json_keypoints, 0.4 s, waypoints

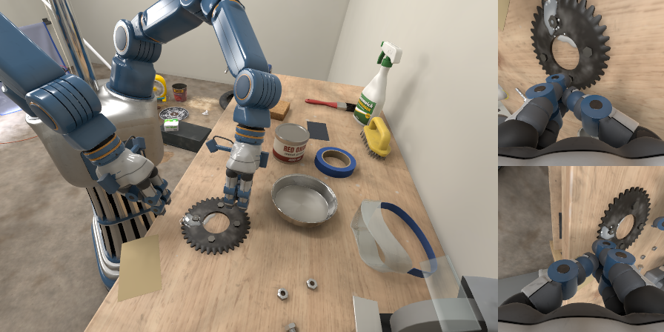R 577 28 59, 28 31 -91, 60 68 42, 0, tips 0 10 106, 12 24 124, -15 24 124. L 647 201 55, 28 -30 -91, -61 67 -41, 0, tips 0 -11 105, 13 -23 124, -16 -23 124. Camera 951 -3 447, -62 45 -65, 54 84 7
{"right": {"points": [543.1, -10.2, 167.5, 570.7, 20.8, 54.4, 582.8, 34.3, 62.9], "thumb": [0.0, 9.6, 106.5], "index": [12.4, 23.9, 124.1], "middle": [-15.5, 24.0, 124.3]}, "left": {"points": [612.9, 237.3, 164.5, 640.6, 207.5, 51.2, 652.8, 194.0, 59.5], "thumb": [0.0, -11.1, 105.5], "index": [12.6, -23.4, 123.8], "middle": [-16.0, -23.4, 123.8]}}

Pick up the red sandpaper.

{"right": {"points": [565.9, -29.1, 166.0, 590.2, 4.5, 52.9, 600.8, 19.2, 61.3], "thumb": [0.0, 10.7, 105.5], "index": [12.1, 24.1, 124.2], "middle": [-15.5, 23.4, 124.2]}, "left": {"points": [613.1, 237.1, 164.5, 640.8, 207.3, 51.1, 653.0, 193.9, 59.4], "thumb": [0.0, -11.4, 105.5], "index": [11.5, -23.7, 124.2], "middle": [-16.2, -23.8, 124.2]}}
